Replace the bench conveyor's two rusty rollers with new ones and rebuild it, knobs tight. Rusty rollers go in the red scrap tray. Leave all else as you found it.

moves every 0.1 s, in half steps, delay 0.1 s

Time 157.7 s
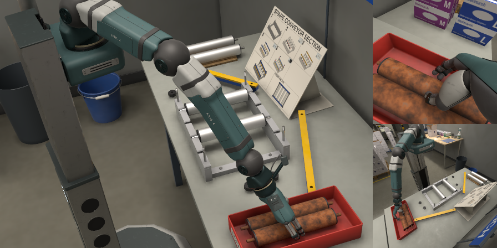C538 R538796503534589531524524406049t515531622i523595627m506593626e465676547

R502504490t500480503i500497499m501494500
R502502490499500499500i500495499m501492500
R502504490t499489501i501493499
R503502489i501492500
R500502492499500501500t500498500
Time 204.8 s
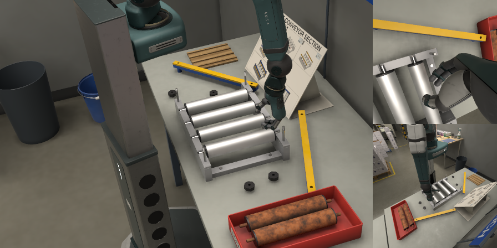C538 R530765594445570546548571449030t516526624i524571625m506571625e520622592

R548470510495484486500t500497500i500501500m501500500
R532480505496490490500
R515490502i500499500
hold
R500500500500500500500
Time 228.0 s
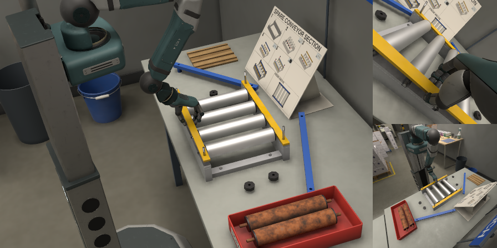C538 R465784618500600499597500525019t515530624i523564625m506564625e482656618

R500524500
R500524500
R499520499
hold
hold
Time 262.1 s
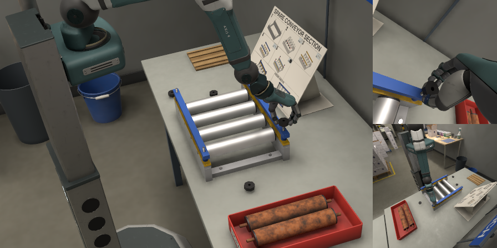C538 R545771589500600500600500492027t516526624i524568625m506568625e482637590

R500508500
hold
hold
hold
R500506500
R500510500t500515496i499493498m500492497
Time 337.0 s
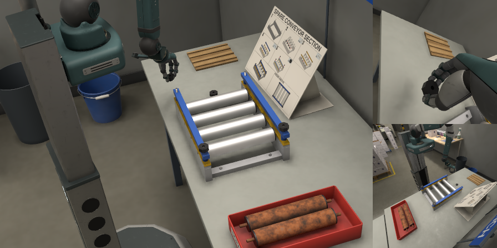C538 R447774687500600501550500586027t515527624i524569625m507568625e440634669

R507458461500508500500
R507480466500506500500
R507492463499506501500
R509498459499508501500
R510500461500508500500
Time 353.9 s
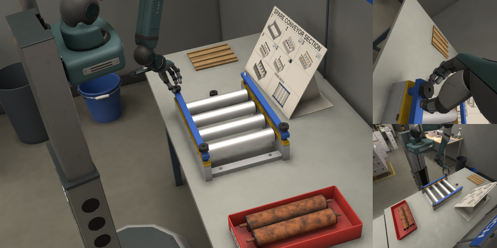C538 R453775664532594492525500597043t515519624i523576625m506577625e451641663

Rt500498500i500501500m500499500
hold
Rt500502500i500497500m500496500
Rt500511500i500488500m500489500
Rm500488500
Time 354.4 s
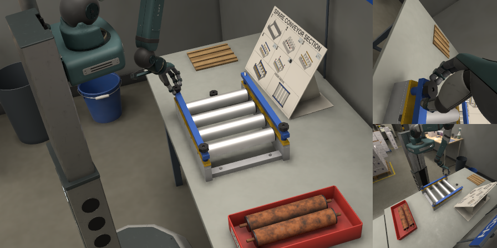C538 R453776664532594492525500597034t515522624i524572625m506571625e451642663

Rt500511500i500488500m500489500
Rt501511497i499496498m500496498
Rt502526491i498490496m499490495
Rt504539482i497483493m499484491
R500500500503504503500t504537484m499483492
R501500501503510506500t504538483i497480493m499480491
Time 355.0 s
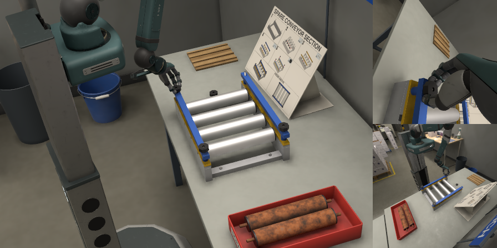C538 R452776664531595492525500597026t515527624i524568625m506568625e451642663

R504498502504516510500
R506498500505522514500
R507498499508526517500
R507498499509530519500
R507498499509530519500
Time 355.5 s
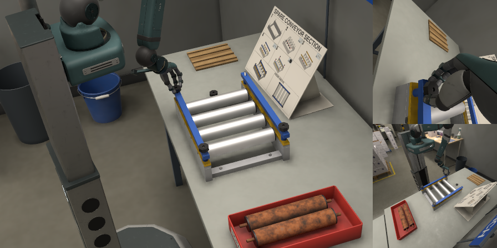C538 R452776664518598492542499591026t513527624i523567625m505568625e453639662

R507498499511532517500
R507498496514532517500
R507500496514532517500t508538483i498481494m500480492
R507500496514532517500
R506500495515532516500
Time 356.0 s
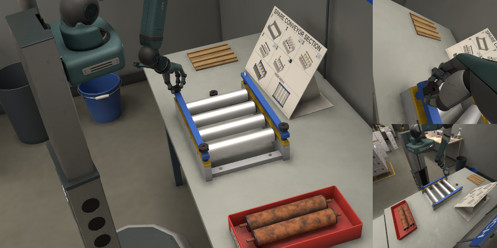C538 R453776664500600500566500575026t512526624i524566625m506568624e455639660

R506500495516532515500
R504500493518532513500
R504500493517530512500t512538483
R504500493517528512500
R503500494514522509500
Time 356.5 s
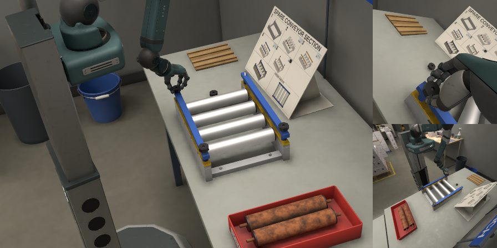C538 R453776664490598516584500555025t509527624i526566626m506568624e457642658

R503500497510516505500t514538483i495480492
R503500497506510503500
Rt516537483
hold
Rt517538483
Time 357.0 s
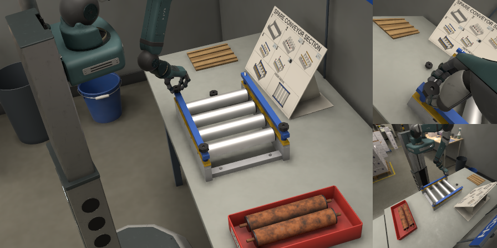C538 R453776663488597522588500547024t509528623i524567626m506568624e458643658

Rt514531488i497483494m499484494
R503500500499498499500t506512497i499493498m500494498
R503500500494494497500t499499500i500501500m500501500
R503500500492486494500t500497500i500503500m500503500
R501500501488480492500t500496500i500505500m500505500
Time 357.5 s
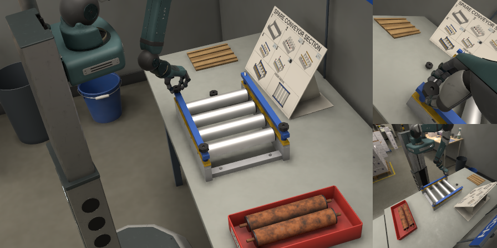C538 R453776663489598519586500551028t509525624i525568626m506568624e457642658

R500500503485476490500t502488500i500512500m500514501
R500500503483472488500t504488500i499510500m500510501
R498500504485470487500t505492500i499506499m500505500
R497498506485470487500t503499501m500499500
R497498503486470485500
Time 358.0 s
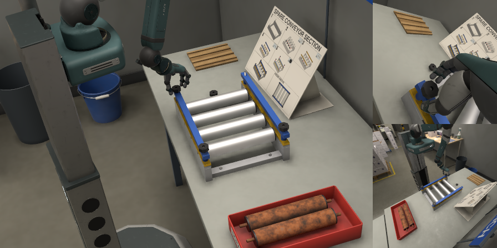C538 R454776664498600503571499571051t514513624i524579625m506579625e455639659

R496500501488470484500t501502500
R496502501488470484500t501501500
R496500501488470484500
R496500501489470483500
R496500501491472481500
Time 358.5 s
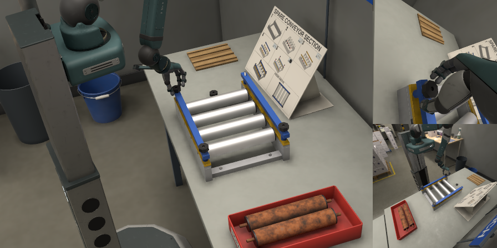C538 R453776664514599493547500588048t515515624i524579625m506578625e453639661

R496502501494474481500
R496502501493476484500t500505500i500496501m500495500
R496500501496482487500
R497500500497488491500i500495500
R499500499497494494500t500504500i500498500
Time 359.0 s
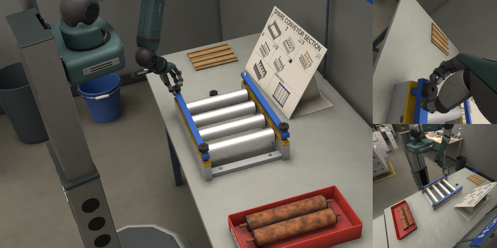C538 R453776664530595492528499596041t515519625i524575626m506574625e451642663

Rt501511498i500495499m500495499
R500500500500500500500t500503500i500498500m500498500
Rt500499500i500496500m500496500
Ri500489500m500489500
Ri500488500m500489500
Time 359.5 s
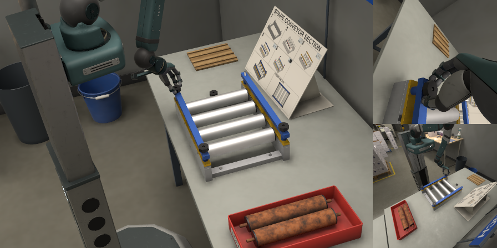C538 R453776664532594492526500597033t515522624i524571625m506570625e451642663

Rt501510498i500498499m500498499
Rt502526493i498494497m499494496
Rt504539485i497487494m499488492
Rt505538485i497483494m499484492
R501498501500504503500t505537485i498480493m500482492
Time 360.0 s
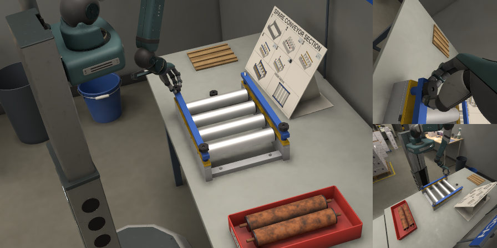C538 R453776664532595492526500597026t514526624i523567625m506566625e451642663

R501498501503508506500
R503498500505516512500
R503498500507522516500t506538484i497482494
R503498500508526517500
R504498499509528519500
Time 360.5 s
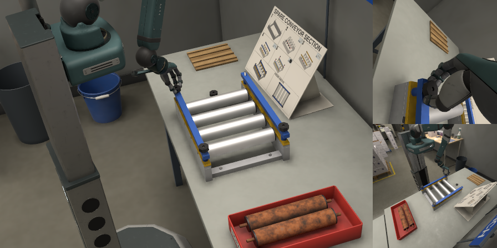C538 R453776664521597492538499592025t511526624i525566625m507566624e452640662

R506498497509530519500t510538484
R506498497511530517500
R507498496511532517500t514538484
R507498496511532517500
R506498495512532516500t517538484
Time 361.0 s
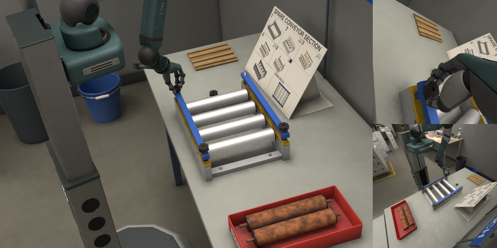C538 R453776664503600498562500578024t507526623i525564625m508566624e454639660

R506498495515532516500
R506500495516532515500t518539483
R504500493518532513500
R504500493517530512500t520539483
R504500493515528510500
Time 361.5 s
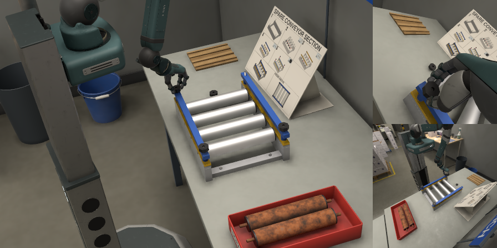C538 R453776664492599513581499558024t506527623i525565625m508567624e457641659

R506500495512522510500t522538483i496483493m497480492
R504500496510516507500
R504500496506510503500t523539483i496482493
Rt524539482
hold
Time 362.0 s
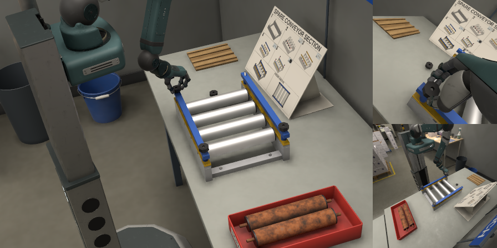C538 R453776664488597522588500547024t506527623i525565625m506567624e457643658

hold
Rt514523493i497489496m499489496
Rt501502500i500499500m500499500
Rt500498500i500502500m500502500
Rt500496500i500504500m500504500
Rt503491500i500509500m500509500
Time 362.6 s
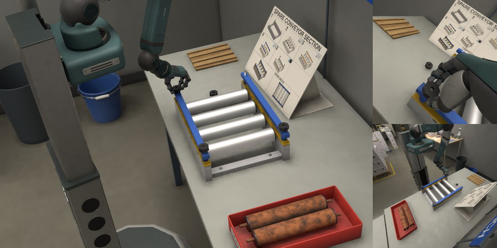C538 R453776663488597522588500547029t505524623i525567626m506569624e458643658

Rt507490501i499511500m500510501
Rt508493501i499508500m500505501
Rt506498501i499503500
R500492500t503497500i500503500m500503500
R500476500i500503500
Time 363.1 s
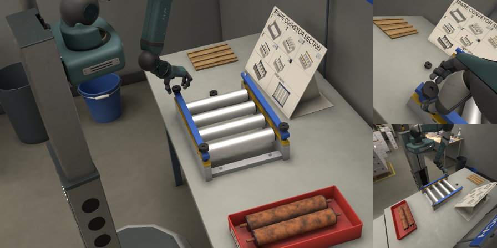C538 R454775663488597523589500546047t514516624i524578625m506577625e458642658

R503466500499498499500t501495500i500505500m500505500
R507466502496496498500
R511472503493492496500
R515482505493490496500m500501500
R518490508493490496500
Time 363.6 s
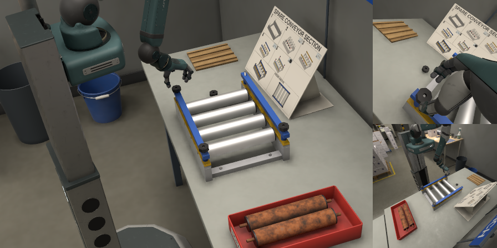C538 R456768664490598519587499550057t515511624i524582626m506582625e457632655

R522494512492490494500
R528496518492490494500
R532498522493490496500
R534498525495492494500
R532500525496492496500
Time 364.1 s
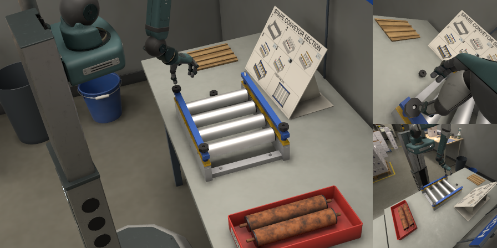C538 R463766668494599511582499558057t515510624i524583626m506583625e457628654

R532504525494494497500
R533512527494494497500
R539526530496494496500
R545546537496494496500
R552564541494492497500
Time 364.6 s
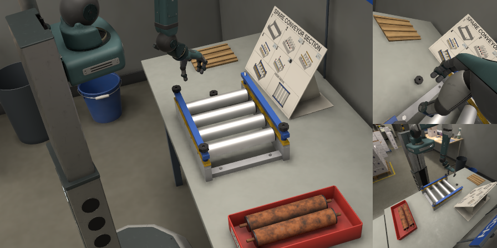C538 R473771676496600506578499563057t515510624i524583626m506583625e458633655

R555576544493492496500
R552578541496492496500
R548576537496494496500
R540564531497494497500
R529546522497496497500
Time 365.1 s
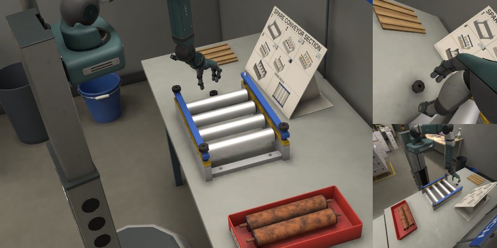C538 R487791687499600501573500568057t515510624i524583626m506583625e461653656

R518526513
R507510504
hold
hold
R500500500
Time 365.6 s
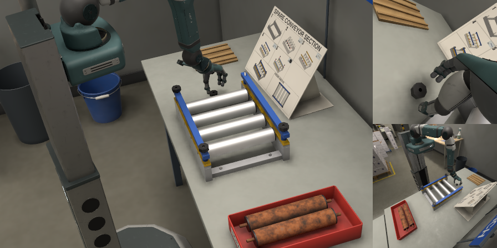C538 R490796690500600500572500569057t515510624i524583626m506583625e461657656

hold
R496506504500498500500
R491514508t500501500
R493524510500498500500t501507500i500497500m500497500
R494530508500498500500t500504500m500496500
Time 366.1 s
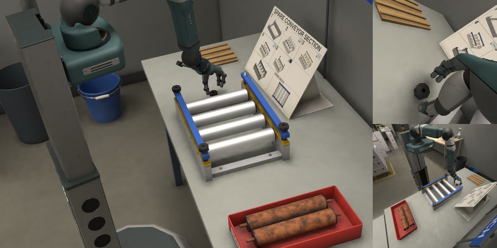C538 R489799691500600500571500570056t515512624i524582626m506582625e460660657

R494528505t500506500m500497500
R497522503t500501500i500498500m500498500
R500514500t500506500i500496500m500497500
Rt500499500i500499500m500499500
hold
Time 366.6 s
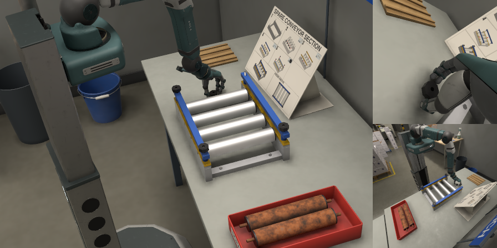C538 R488805692500600500571500571045t515517624i524578626m506578625e459665657

Rt500503500i500495500m500495500
Rt500511500i500488500m500488500
Ri500488500m500488500
Rt500511500i500489500m500489500
Rt500501499i500498499m500499499
Rt501509498i499496499m500496498
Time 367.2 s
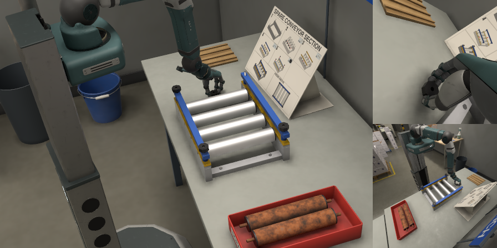C538 R488804692500600500571500571029t515523625i524567626m506567626e459665657

Rt502518495i498493497m500493496
Rt502521494i498491497m499491496
R500498500i499490497
R500488500t501521494i499489497m499490497
R500478500m500490497
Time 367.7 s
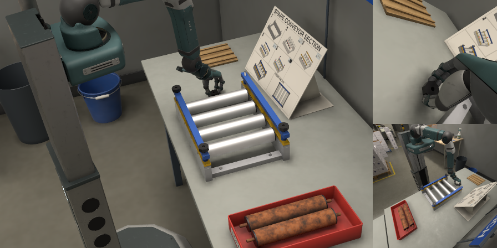C538 R488804692500600500571500571027t516525624i524567625m506567625e459664657

R500472500
R500472500
R500482500
R499494499500500500500
hold
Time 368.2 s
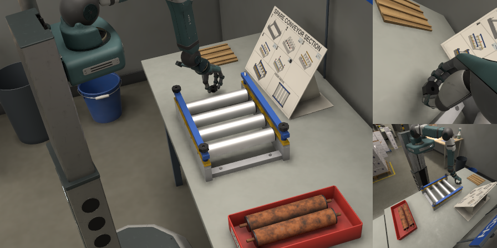C538 R488798692500600500571500571027t516525624i524567625m506567625e459659657

hold
R507486502
R515468502500502500500
R523448501500504500500
R531432501500504500500
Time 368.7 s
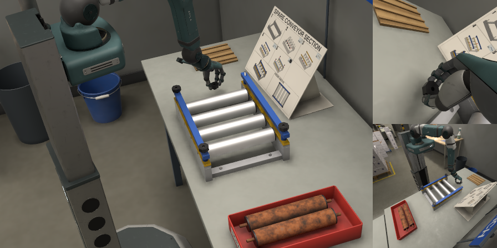C538 R491792692500600501572500570027t516525624i524567625m506567625e460653657

R540418501500506500500
R545412502500506500500
R545420502500506500500
R543438499499506501500
R535460497499504501500
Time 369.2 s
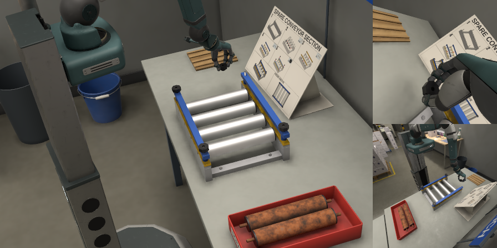C538 R502771693500600501576500566027t516525624i524567625m506567625e461635652

R531480495500504500500
R536494491500506500500
R540498487500506500500
R536500483500506500500
R530500480500506500500
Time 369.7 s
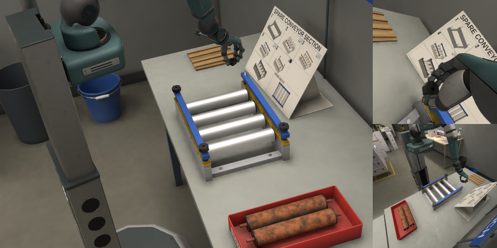C538 R512768690500600500579500561027t516525624i524567625m506567625e464634648

R534502471500508500500
R540504460501510499500
R535504462501510499500
R528502468500508500500
R513500482
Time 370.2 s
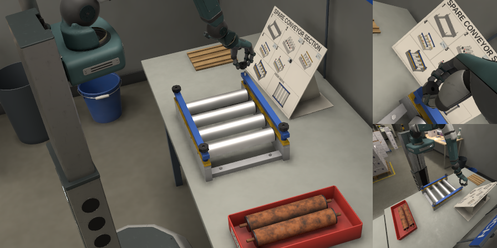C538 R520769682500600501584500555027t516525624i524567625m506567625e469636643

R504500493
hold
hold
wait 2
R500508500t500520494
R500514500
